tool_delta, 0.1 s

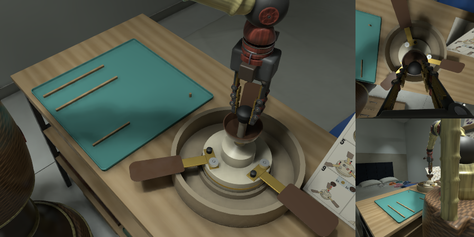R 157 619 588, 0 100 0, 86 0 -52, 40. Base. Camera 868, -1 74 67, 100 1 0

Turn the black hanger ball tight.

R500500500500500562490 B500500500
